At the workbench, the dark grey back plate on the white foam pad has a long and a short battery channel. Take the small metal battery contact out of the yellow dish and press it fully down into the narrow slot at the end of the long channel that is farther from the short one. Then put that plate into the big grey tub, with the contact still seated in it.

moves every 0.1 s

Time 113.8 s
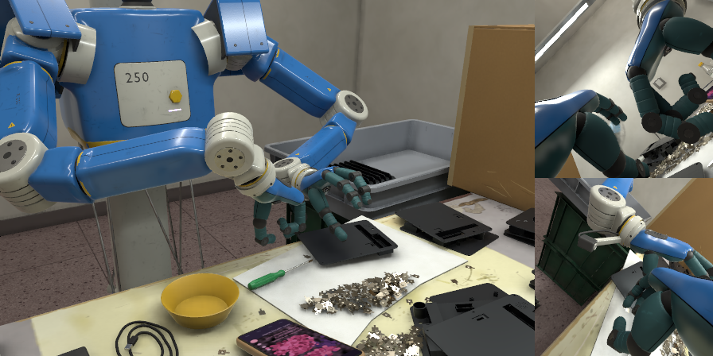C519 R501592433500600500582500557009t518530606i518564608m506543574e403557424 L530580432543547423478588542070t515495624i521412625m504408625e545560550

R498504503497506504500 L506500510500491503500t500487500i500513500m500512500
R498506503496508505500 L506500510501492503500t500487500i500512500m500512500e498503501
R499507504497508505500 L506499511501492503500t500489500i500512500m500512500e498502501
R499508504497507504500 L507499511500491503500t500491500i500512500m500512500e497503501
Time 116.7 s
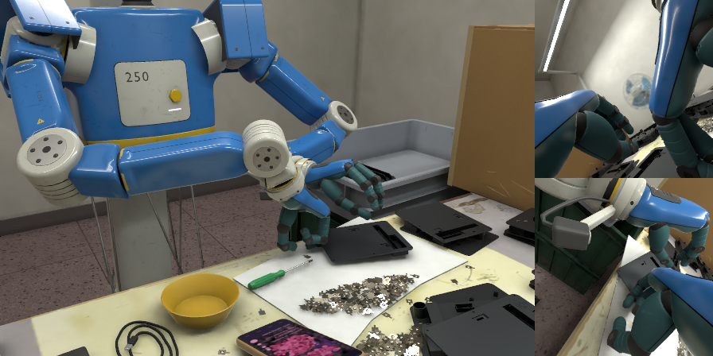C519 R511600439489599495589512544009t518530606i518564608m506543574e415556429 L542582447562558447448581528010t515466624i521440625m504441625e540568553

R502496501
R496494499
R494494497500499499500 L499498500
R496496497501497499500
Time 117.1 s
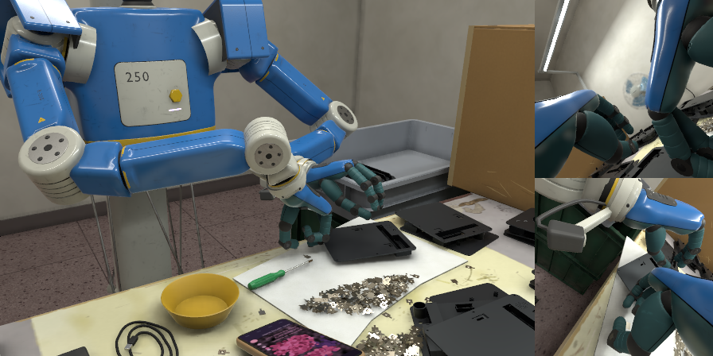C519 R511598438489599494589512544009t518530606i518564608m506543574e415555428 L542582447562558446448581528010t515466624i521440625m504441625e540568553

R499497497502494498500
R501498496502493497500
R501499495502492497500
R501500495501492497500 L498499500
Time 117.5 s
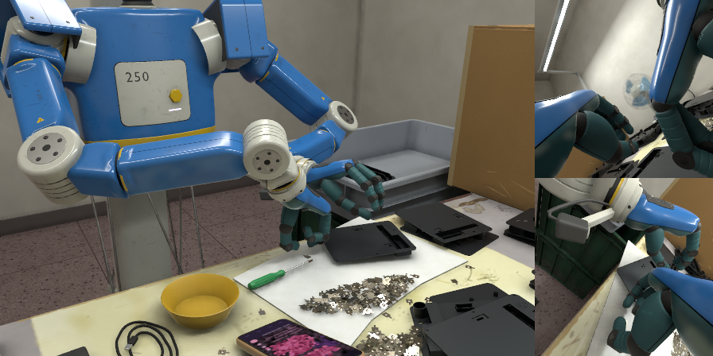C519 R512598437493600496585508552009t518530606i518564608m506543574e415555428 L542582447562558446448581528010t515466624i521440625m504441625e540568553

R502499496501492497500 L497502498e501500495
R502499496502492497500 L495505495
R502500496502492498500 L494506494
R501500495502492498500 L493507494
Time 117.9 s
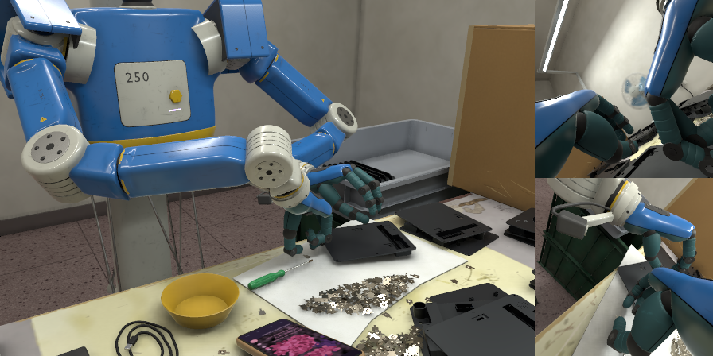C519 R513599435497600498579504562009t518530606i518564608m506543574e417555429 L541584445562558446448581528010t515466624i521440625m504441625e539569551

R501499496502492497500 L494507494
R501499496502492497500 L493507494
R501499498 L494507494
L494507494
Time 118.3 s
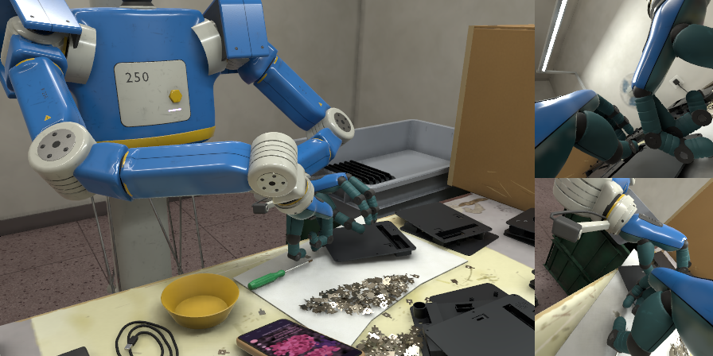C519 R514599433500600500572500569009t518530606i518564608m506543574e419554429 L539587443562558447449581528010t515466624i521440625m504441625e537572549

hold
L497500499
hold
hold
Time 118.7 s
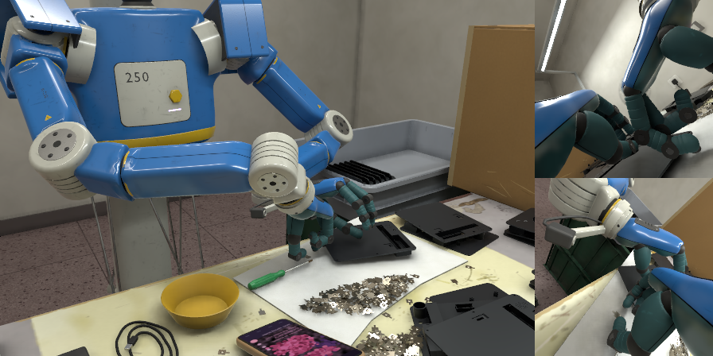C519 R514599433500600500572500569009t518530606i518564608m506543574e419554429 L538589442562558446449581528010t515466624i521440625m504441625e536573548

hold
hold
hold
hold
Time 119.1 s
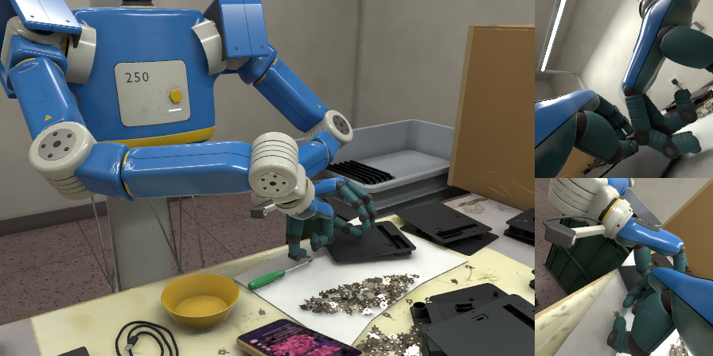C519 R514599433500600500572500569009t518530606i518564608m506543574e419554429 L538589442562558446448581528010t515466624i521440625m504441625e536573548

hold
hold
R499499500t500501500i500499500 L497499501
R499500499t501506498i501494498m500500498 L495499502
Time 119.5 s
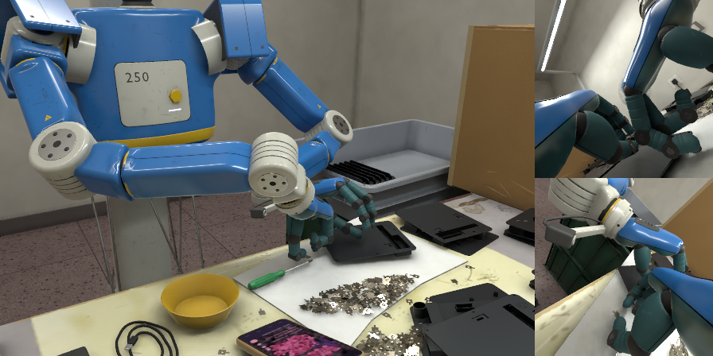C519 R514599433500600500572500569009t518530606i518564608m506543574e419554429 L537589442562558447449581528010t515466624i521440625m504441625e536573548

Rt500502499i500498499m500500499 L494499502
R499499499t501508497i501493497m500500498 L494499502
R499499499t500499500i500499500m500500501 L494499502
R499500499t500504499i501495499m500500499 L494499502
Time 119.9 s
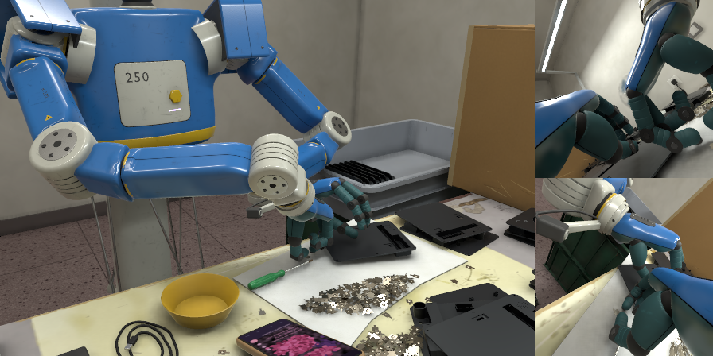C519 R514600433500600500572500569000t518536604i519558606m506543573e419554429 L535589443562558446448581528010t515466624i521440625m504441625e535573548

Rt500498501i500501501m500500501
R500500500t500503499i500496499m500500499
R500500499t499498502i499503502m500500502
hold
